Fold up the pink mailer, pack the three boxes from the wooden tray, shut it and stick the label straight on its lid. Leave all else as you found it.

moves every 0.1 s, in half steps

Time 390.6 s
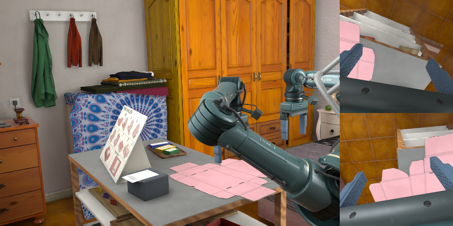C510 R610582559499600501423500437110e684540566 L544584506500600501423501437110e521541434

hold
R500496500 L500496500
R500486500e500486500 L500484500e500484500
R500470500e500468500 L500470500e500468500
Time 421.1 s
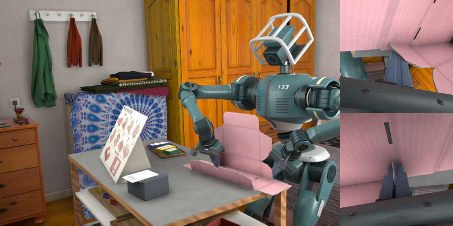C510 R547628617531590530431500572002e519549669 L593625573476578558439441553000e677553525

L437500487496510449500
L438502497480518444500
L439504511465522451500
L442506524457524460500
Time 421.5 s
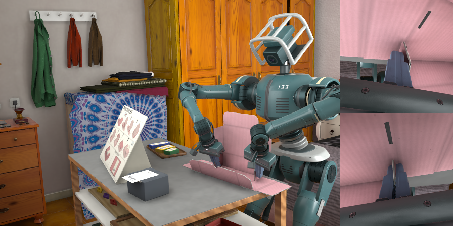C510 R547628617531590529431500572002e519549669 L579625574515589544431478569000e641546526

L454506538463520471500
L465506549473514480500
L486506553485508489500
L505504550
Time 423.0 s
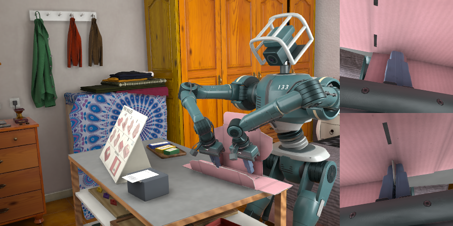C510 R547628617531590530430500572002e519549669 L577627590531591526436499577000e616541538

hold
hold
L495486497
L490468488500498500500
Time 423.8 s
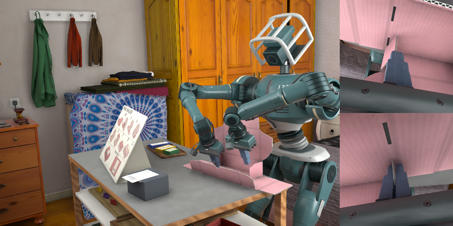C510 R547628617531590530430501572002e519549669 L570612575529592526435499576000e620535537

L462478388498500504500e511504491
L462490388
L465508394
L469524406
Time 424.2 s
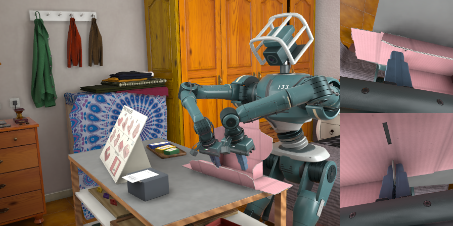C510 R547628617531590530430500572002e519549669 L562611551528593526435498576000e620538536

L477526431
L485520460
L500526487
L511536507
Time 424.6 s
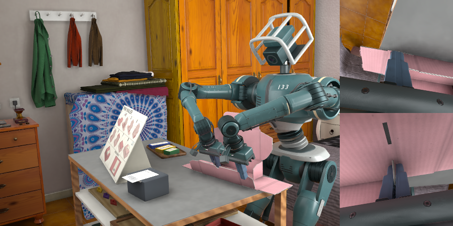C510 R547628617531590530430500572002e519549669 L561617544528593525435499576000e617543537

L523556522
L535566533498500501500
L543542542497500503500
L541510549495500504500e533474486
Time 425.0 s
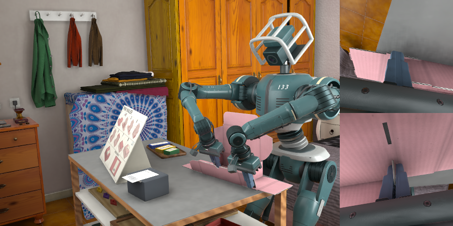C510 R547628617531590530430500572002e519549669 L569626552526594523435499576000e622546533

L529490557495500507500
L515486563495500507500
L500486562495500507500
L485488564495500507500
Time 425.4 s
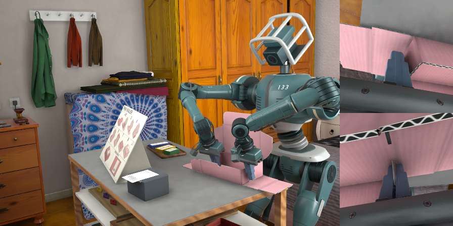C510 R547628617531590529430501571002e519549669 L571624566521596519435499576000e625539533

L469494557492500509500
L454502545489500512500
L445510525487500516500
L444514505486500517500
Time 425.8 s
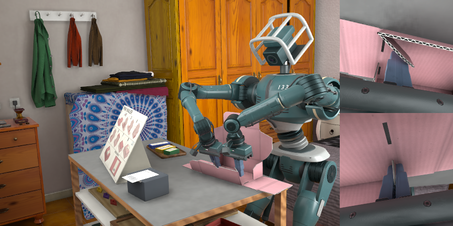C510 R547628617531590530430500572002e519549669 L561624574511599511435499576000e617537538

L456514494489500512500
L471512490494500508500
L484508490497498505500
hold
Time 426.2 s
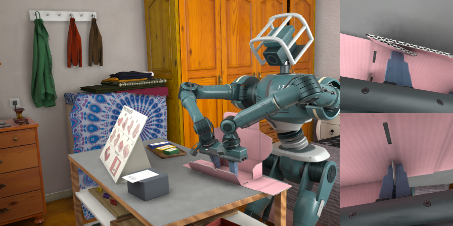C510 R547628617531590530431500572002e519549669 L556626572506600506435499576000e614537541

hold
L499498498
L501488502502500499500
L505472503503500497500
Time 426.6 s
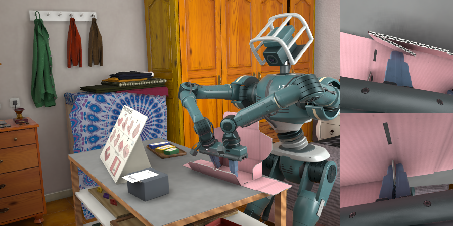C510 R547628617531590529431500572002e519549669 L556624573507600507435499576000e615537540

L509444505505500493500
L515424503510500487500
L521430493522502474500
L526448481535502461500
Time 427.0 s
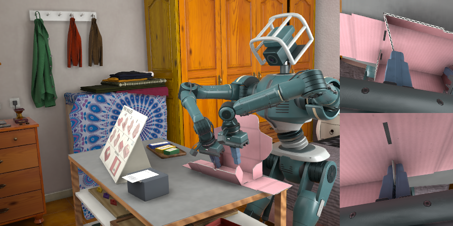C510 R547628617531590529431500572002e519549669 L560609572521596519435499576000e618533539

L527470473540500454500
L524484472537500457500
L519492479529500466500
L510496487519500479500
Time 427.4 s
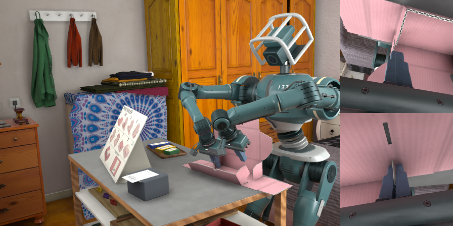C510 R547628617531590529431500572002e519549669 L565606567546579541435499576000e613542540

L505500493508500491500
hold
hold
hold
L499500498499500498536
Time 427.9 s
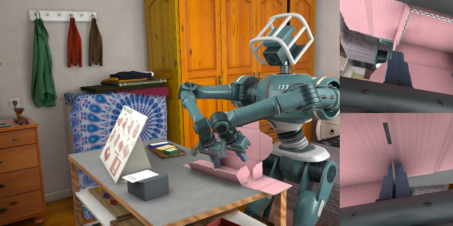C510 R547628617531590529431500572002e519549669 L566606566548577543435498576000e613544540

hold
hold
hold
hold
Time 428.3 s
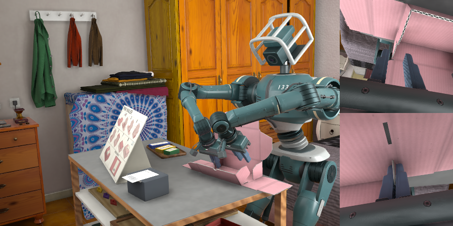C510 R547628617531590529431500572002e519549669 L566606566548577542435499576030e612544540

hold
L498504501
L503516503
L509530508502500499500e499506498
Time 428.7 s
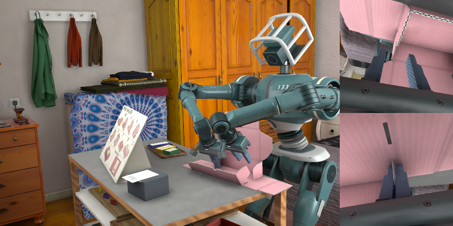C510 R547628617531590529431500572002e519549669 L566607567548577542435499576036e612545540

L517552514503502497500
L521568519502502496500
L518570516502500496500
L515562511
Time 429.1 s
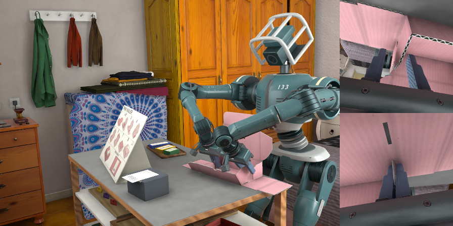C510 R547628617531590529431500572002e519549669 L570620570550575543435500576036e612550540

L512546511
L512530511
R498514501 L516514513
L518504516
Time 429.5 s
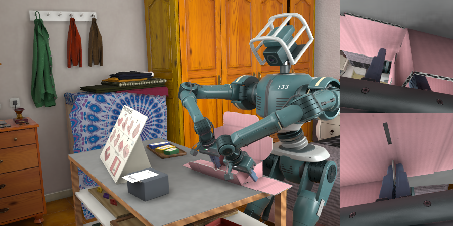C510 R547628617531590530430500572002e519549669 L573627573550575543435499576036e613553539

L524504519
L524506519
L522508518
L518510516
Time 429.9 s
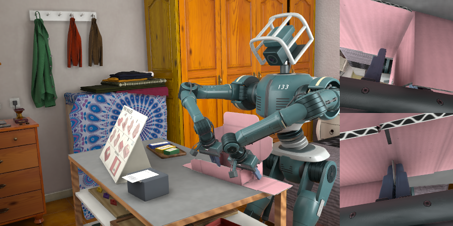C510 R547628617531590530430500572002e519549669 L578627577549576543435499576036e616552536

L512508508
hold
hold
R498512501 L500504500502500496464
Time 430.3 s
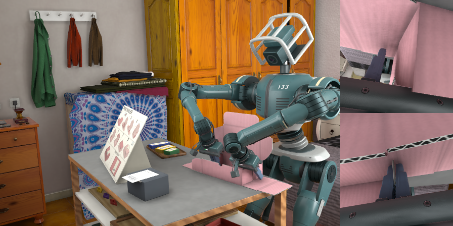C510 R547628617531590530430500572002e519549669 L579627578549576543435499576036e617552536

R498510501
R497506500
R497504500
hold
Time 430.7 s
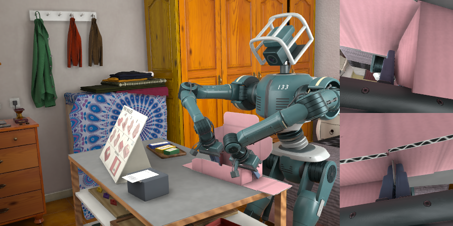C510 R547628617530591529430500572002e519549669 L579627578550575543435499576004e617552536

hold
hold
R498504501498500501540
R498504501498500501540
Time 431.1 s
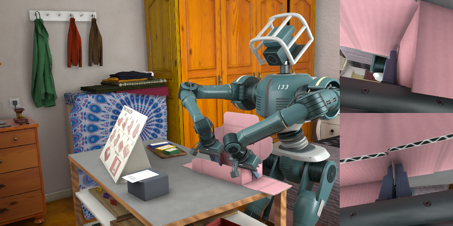C510 R547628617530591529431500572007e519549669 L579627578550576543435499576002e617552536

R498504501498500501540
R498504501498500501540
hold
R495504504
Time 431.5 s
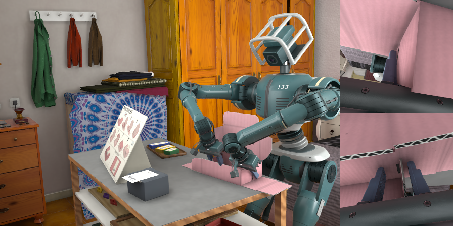C510 R547628617531591528430501572043e519549669 L579627578550576543435499576002e617552536

hold
hold
R493496501
R487482497501504502500
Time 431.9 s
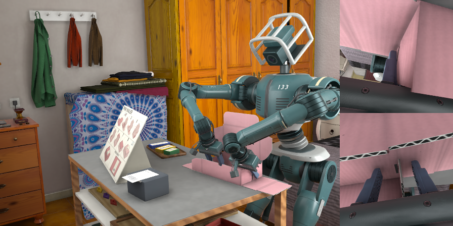C510 R546627617530591528431501572051e518548669 L579627578550576543435499576002e617552536

R480458488500506503500
R470436483500510503500
R448430481498510504500
R418438479495506507500
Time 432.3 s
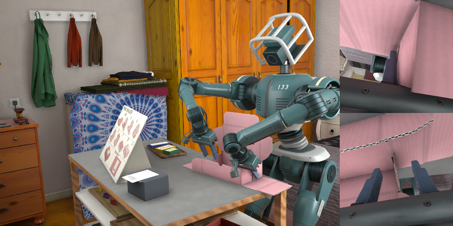C510 R537614613530592525436500577051e519543671 L579627578550576543435499576002e617552536

R395460480490502510500e503480503
R385486481489500515500e502494499
R387510479487500516500e501508492
R394532476486500517500
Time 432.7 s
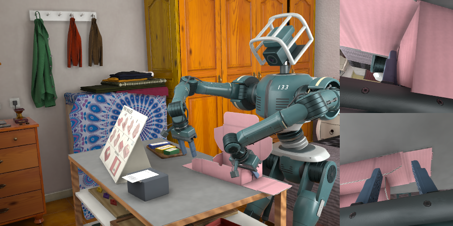C510 R512611609521597516436501577051e519541671 L579627578550576543435499576002e617552536

R415540479488498517500
R442532486490498513500
R473526496497500505500
R501526507505500496500
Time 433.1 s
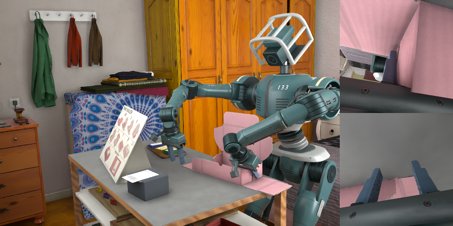C510 R502618607514598512436500577051e519546669 L579627578550576543435499576002e617552536

R525534521511500488500
R545544536516500482500
R554536541513500484500
R556512537503500495500
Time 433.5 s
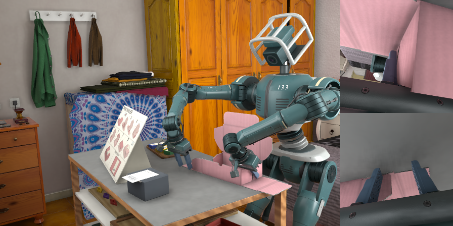C510 R512625614525595521436500577051e518550670 L579627578550576543435499576002e617552536

R557490525497500503500
R559478511495500504500
R562476493497500503500
R559478477497500503500
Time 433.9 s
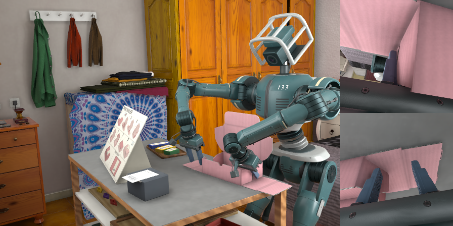C510 R525621616521596518436500577051e517545677 L579627578550575543436499577002e617552536

R553486464494500505500
R544498453492500509500e510486465
R531508443489500512500e512488459
R508520444487500516500
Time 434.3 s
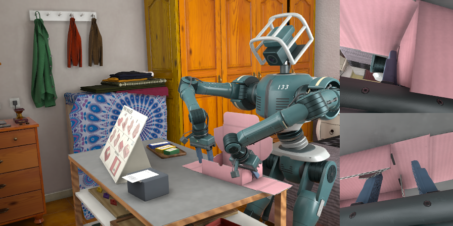C510 R533621605513598511436500577051e519542670 L579627578549576543435499576002e617552536

R493524454487500516500
R490528469490500510500
R492530481495500507500
R495528491
